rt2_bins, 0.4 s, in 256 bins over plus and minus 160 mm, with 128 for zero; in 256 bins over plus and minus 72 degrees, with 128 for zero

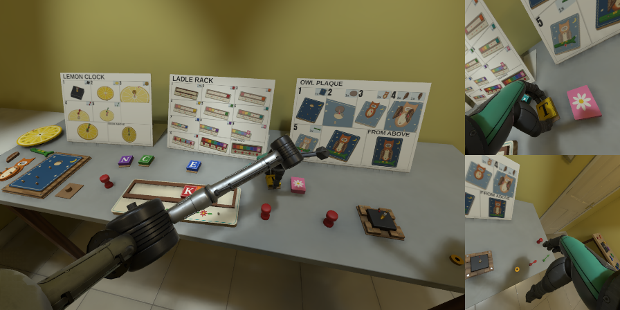R 421 -412 270, -1 0 -100, 69 -72 -1, 96, tips 15 -12 123, 21 106 124, 4 106 125, -13 107 122, -28 104 102. L 610 -16 22, -2 0 -100, -96 -28 2, 40, tips 15 -20 124, 24 -75 126, 6 -75 125, -9 -40 61, -21 -40 55. Base. Head 11 32. Camera 149 18 495, 76 17 -63, 20 -98 -3

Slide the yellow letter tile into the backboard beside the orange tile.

0 128 128 128 128 128 128 0 128 128 128 128 128 128 128 128 128 128 128 128 128 128 128 108 156 172 128 128 121 189 128 127 128 128 129 127 128 128 128 127 128 126 128 128 126 128 128 128 128 128
